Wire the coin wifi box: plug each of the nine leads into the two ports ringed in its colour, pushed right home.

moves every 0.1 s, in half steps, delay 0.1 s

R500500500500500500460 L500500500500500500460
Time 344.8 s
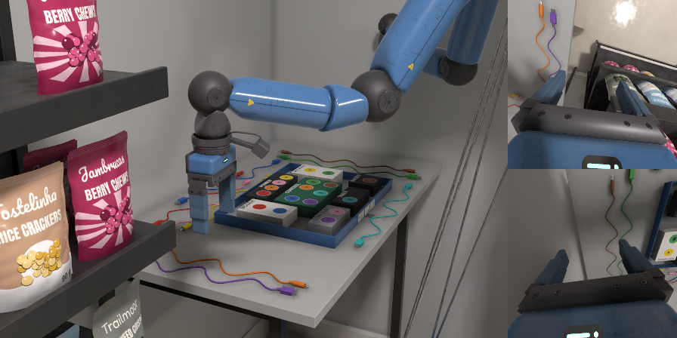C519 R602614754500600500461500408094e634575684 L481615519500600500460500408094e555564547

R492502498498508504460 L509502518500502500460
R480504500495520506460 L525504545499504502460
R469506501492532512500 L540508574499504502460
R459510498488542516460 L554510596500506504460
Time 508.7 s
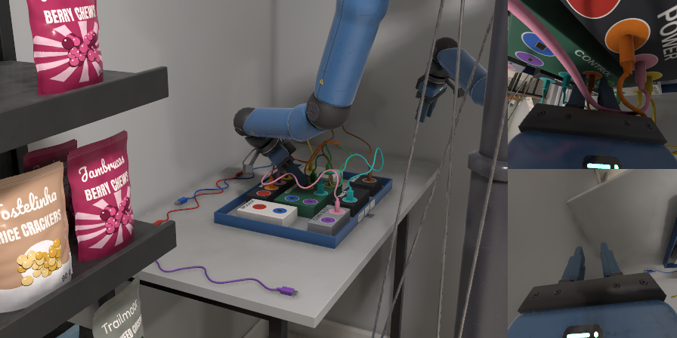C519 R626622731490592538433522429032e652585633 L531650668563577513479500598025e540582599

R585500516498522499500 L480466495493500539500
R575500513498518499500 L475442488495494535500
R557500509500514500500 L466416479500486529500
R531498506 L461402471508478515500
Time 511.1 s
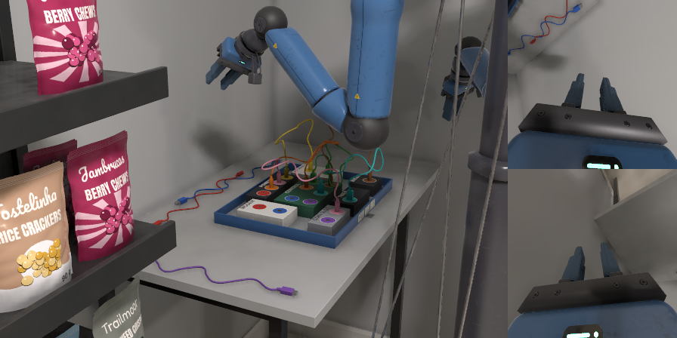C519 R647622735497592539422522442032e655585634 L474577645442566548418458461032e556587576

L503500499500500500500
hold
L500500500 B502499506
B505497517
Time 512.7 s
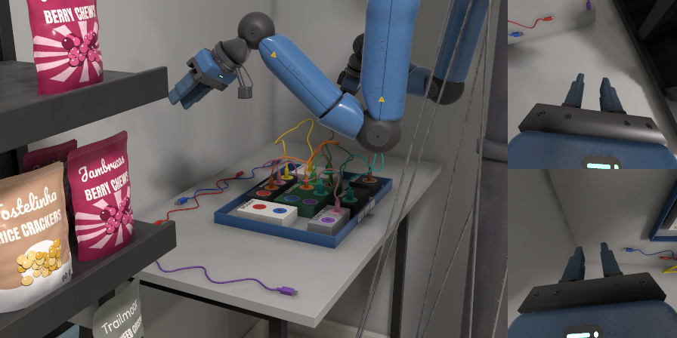C519 R563622753478592532461522411032e620585670 L457577589426566513449458425032e562587570

B513493550
B510494539
B508496529
B505498517
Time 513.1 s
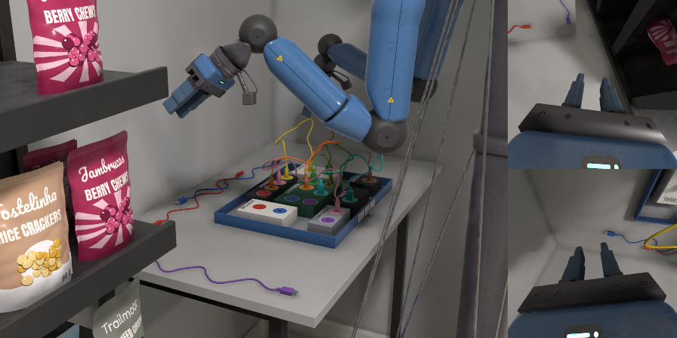C519 R538622750474592528474522406032e606585676 L457577573425566503460458419032e565587569

hold
hold
hold
hold
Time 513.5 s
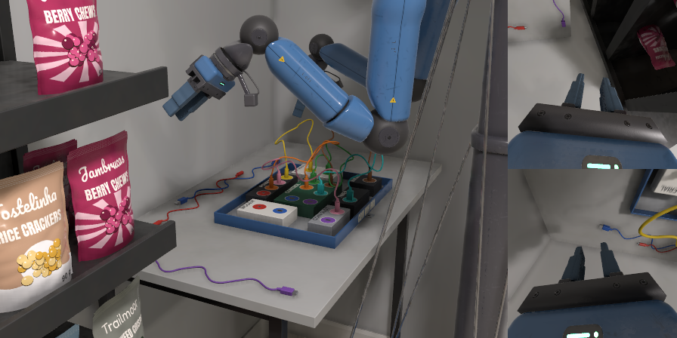C519 R531622748473592527478522405032e603585677 L457577567425566499463458417032e565587569

hold
hold
R493500501503494488500
R488498501507486477500
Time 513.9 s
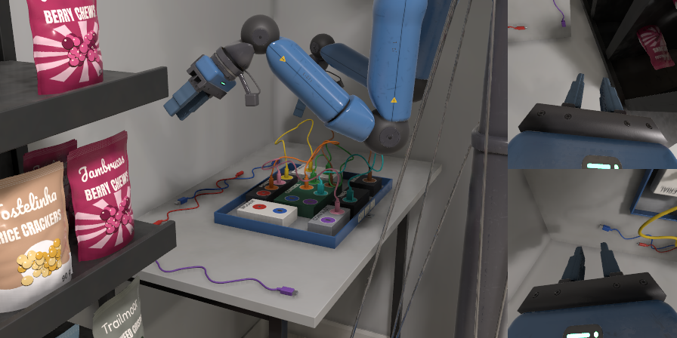C519 R532622749472592527478522405032e603585677 L458577567425566499463458417032e565587569

R481496502508480468500
R479498501510478460500
R478496501510476456500
R476494500511474454500
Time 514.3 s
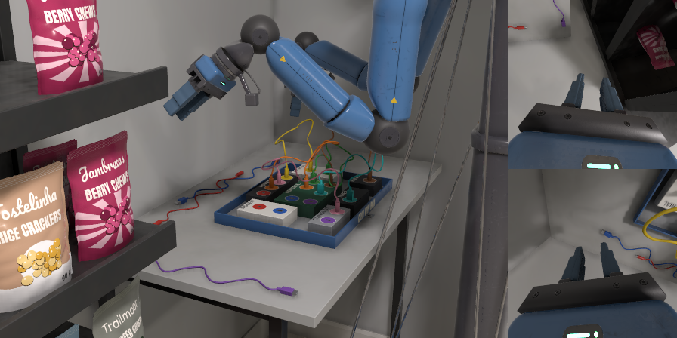C519 R528622749491595530498530405032e594582682 L458577567425566499464458417032e565587569

R478494501511474452500
R478492499511474452500
R478490499511474454500
R478490499511474454500
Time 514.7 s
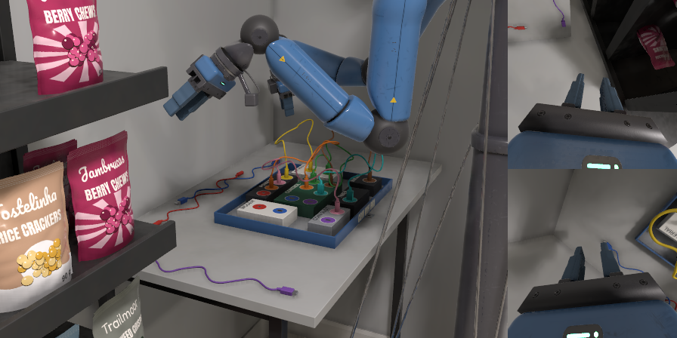C519 R523621749518590539529533410032e580577685 L458577568425566499464458417032e565587569

R479490497511474454500
R479488497510474456500
R481488498510474456500
R482486496511474454500
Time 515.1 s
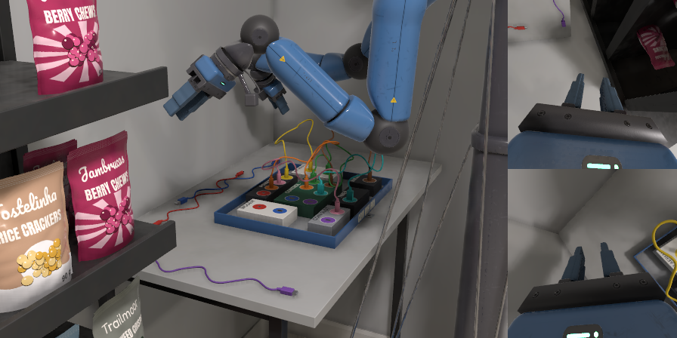C519 R518618749539576552557524421032e568570686 L458577567425566499464458417032e565587569

R482486496510474456500
R484488497507476461500
R488490497506480469500
R493492497506486478500
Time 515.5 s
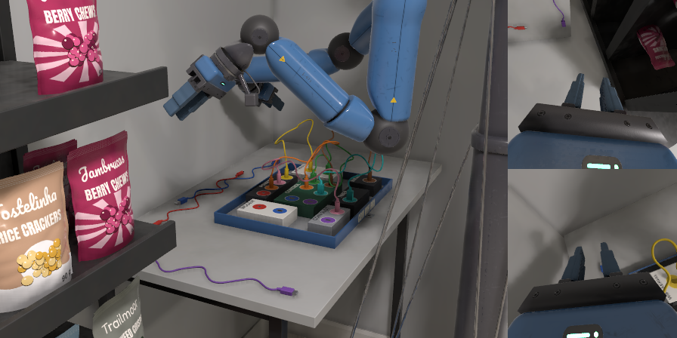C519 R514616748550557565576507436032e558563684 L458577567425566499464458417032e565587569

R496496498
R500498500501498498500
hold
hold
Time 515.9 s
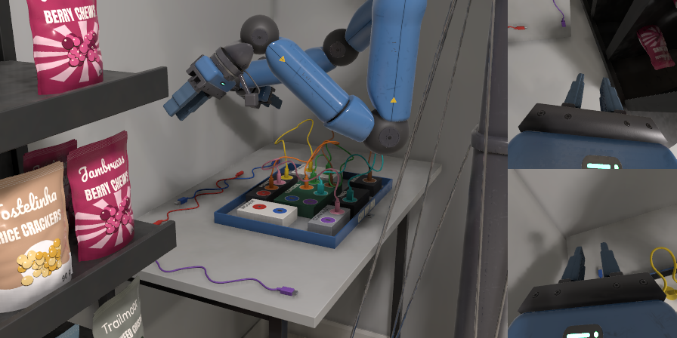C519 R513614748551550570581500441032e556561683 L458577567425566499463458417032e565587569

R500502500
R500508500e497504501 L500506500e500506500
R500518500e497518501 L500518500e500518500
R500530500e500532500 L500532500e500532500
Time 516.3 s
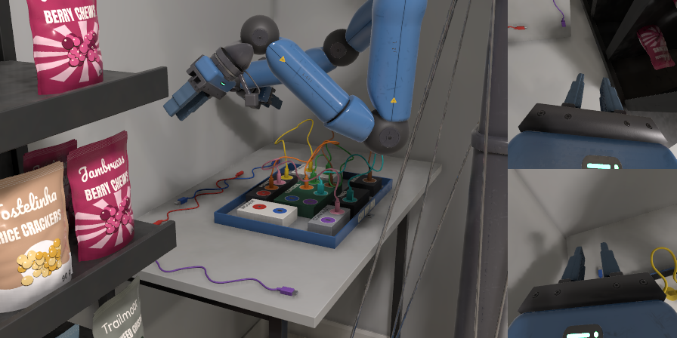C519 R513615748551550570581500441032e556562683 L458577567425566499464458417032e565587569

R500540500e497536501 L500542500e502540501
R500550500e493534501 L500550500e509540500
R500546500e495534502 L500546500e506540501
R500538500e497538501 L500538500e500540500
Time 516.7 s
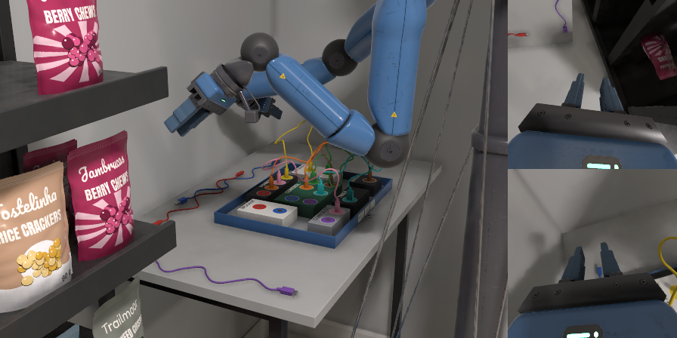C519 R513624748551550570581500441032e555569683 L458587567425566499463458417032e566595569

R500536500e500538500 L502536501e498540499
R500538500e500538500 L503538499e500540500
R500540500e497538501 L501538498e500540500
R500536500e500540500 L500534500e497540501
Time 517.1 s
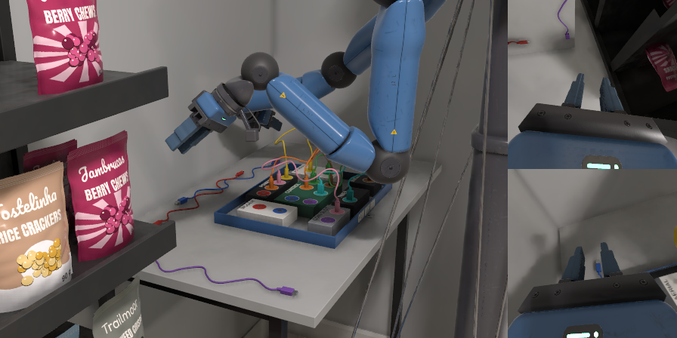C519 R513633748551550570581500441032e555578683 L458596567425566499463458417032e567604569

R500534500e502540501 L500534500e496540500
R500538500e500538500 L500538500e500540500
R500540500e500538500 L500540500e500540500
R500538500e500540500 L500540500e500540500
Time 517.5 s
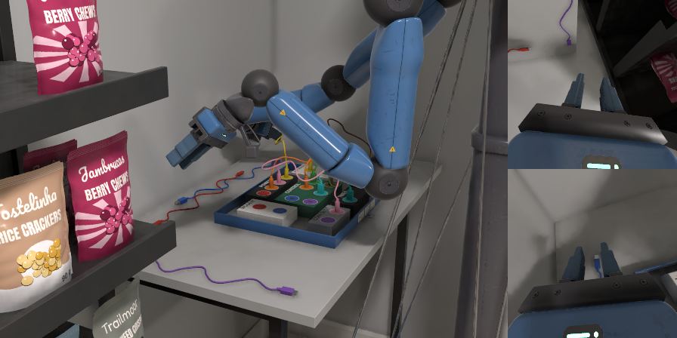C519 R513642748551550570581500441032e555586683 L458604567425566499463458417032e566613569

R500538500e500540500 L500538500e500540500
R501534498e503542499 L500532500e496540500
R501522498e505542498 L500522500e489536499
Re504524500 Le491520500
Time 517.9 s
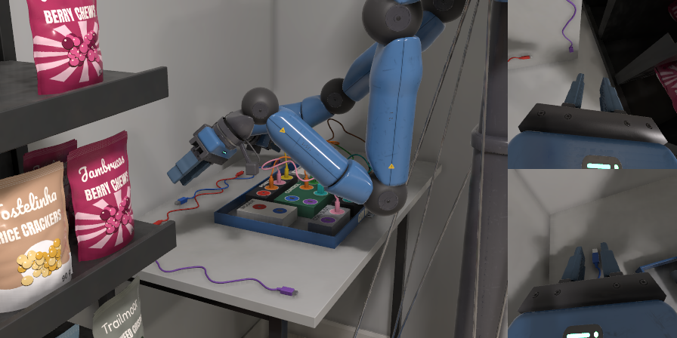C519 R513651748551550570581500441032e555595683 L458613567425566499463458417032e566621569

R502500501
R502500501
hold
hold
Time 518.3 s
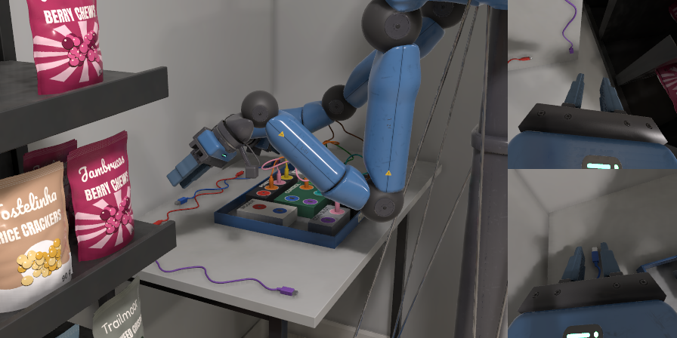C519 R513652748551550570581500441032e556599683 L457614567425566499464458417032e565624569

R502512501495502502500
R503524504491502505500
R504532506490502506500
R506534507489502508500
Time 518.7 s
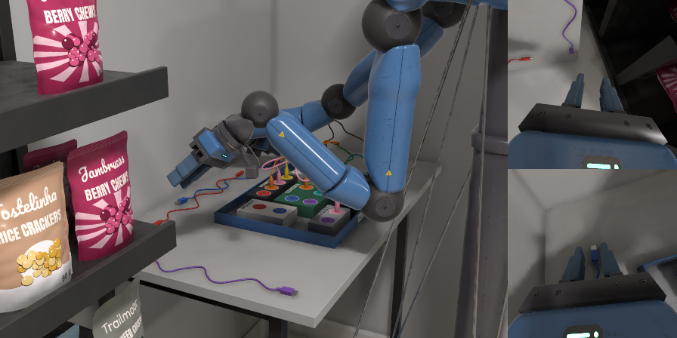C519 R513654748551553568580500440032e556598684 L457614567425566499463458417032e565624569

R505528504493500506500
R502522501496500503500
R500514500
R500508500
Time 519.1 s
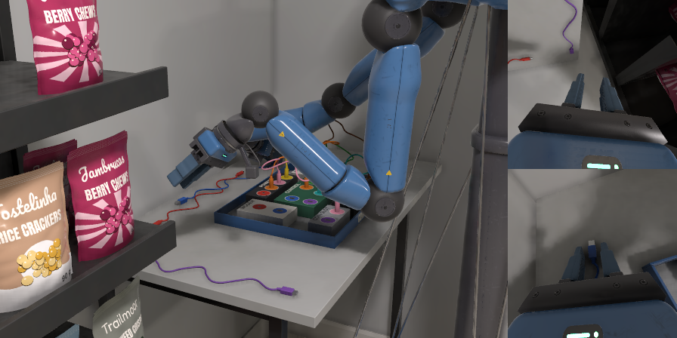C519 R514661749549559565580500440032e555597686 L458614568425566499463458417032e565624569

R500504500
hold
hold
R500502500500500500468
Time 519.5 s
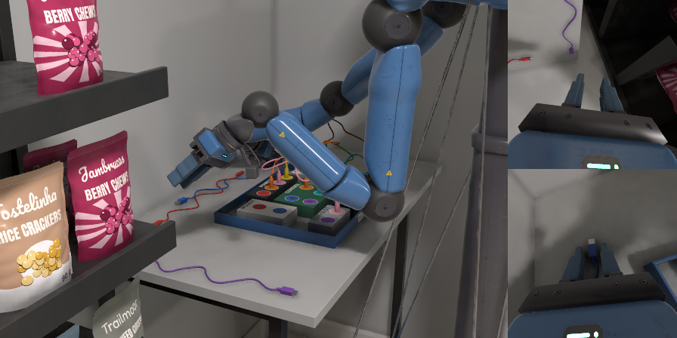C519 R514661749549559565580500440032e555597686 L458614567425566499464458417032e565624569

hold
hold
hold
hold
hold
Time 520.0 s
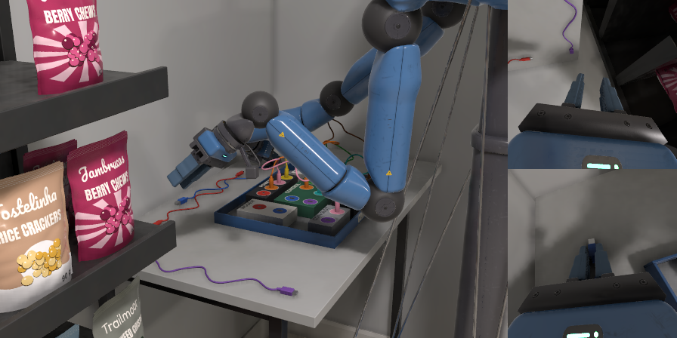C519 R514661749549558565580500440015e554596686 L458614567425566499463458417032e565624569

hold
hold
R500484500497500501500
R495464497496502503500
R483440494492506512500
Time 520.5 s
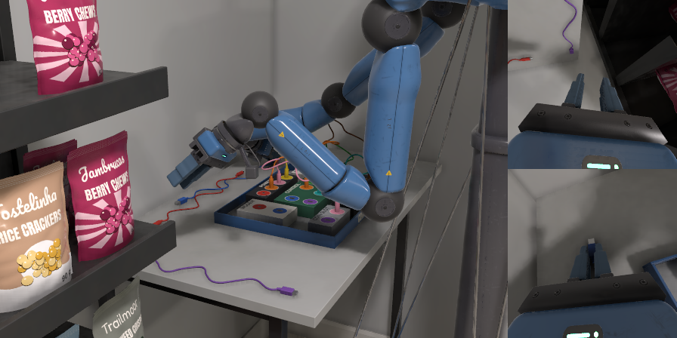C519 R514659749549560564580500439014e556598686 L457614567425566499463458417032e565624569

R470420488487508523500
R462408478482508529500
R455406463480504533500
R444420445483498536500
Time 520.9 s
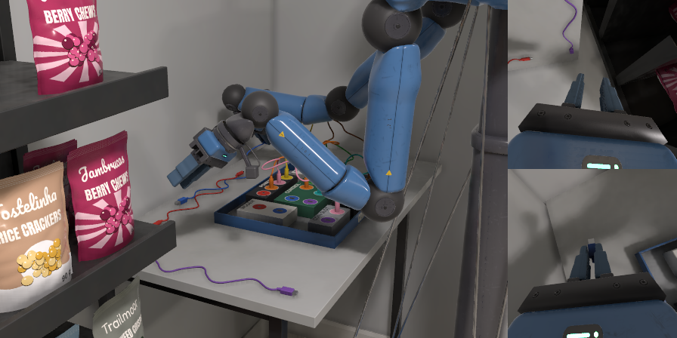C519 R506641745539575554576507435014e558600685 L458614567425566499464458417032e565624569

R435440427485494537500
R433456413483492536500
R436464406483490536500
R443470400483490536500
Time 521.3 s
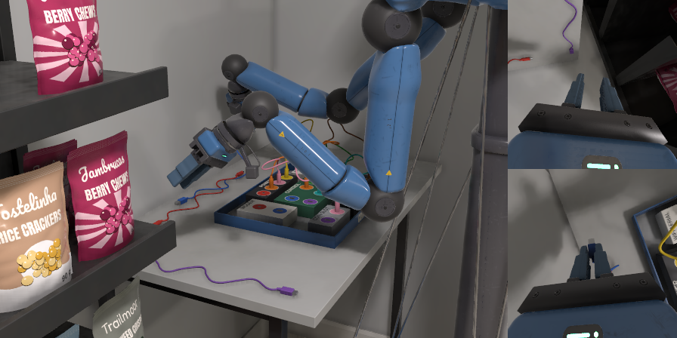C519 R492628728513589545575521437014e557601681 L458614567425566499464458417032e565624569

R449472397479490534500
R455472393478490534500
R463472392477490531500
R472470390476490528500
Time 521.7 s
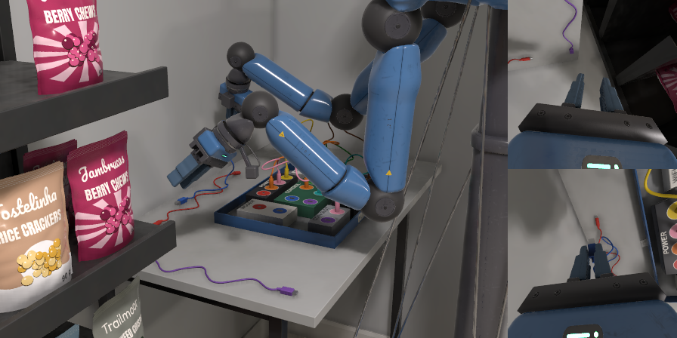C519 R482622707489594533573530439014e559603675 L458614567425566499463458417032e565624569

R479466389475488526500
R489468387474488523500
R496468386472488522500
R510474385472488518500
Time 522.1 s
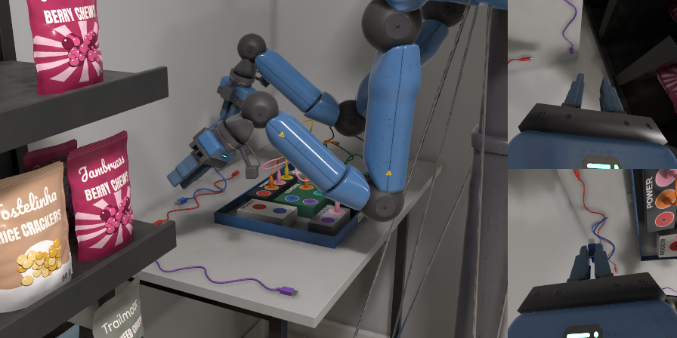C519 R477614679465593510572533439014e562606669 L458614567425566499463458417032e565624569

R525480386472486513500
R539490390472486509500
R548498392471486506500
R559510397471484502500
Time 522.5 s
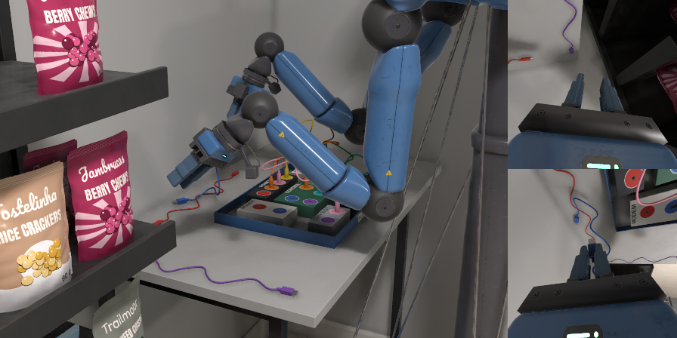C519 R484610654457589487575528440014e568610664 L458614567425566499463458417032e565624569

R568520406473484496500 L502500501
R575536420475484493500
R577554435477484492500
R576574452478484490500
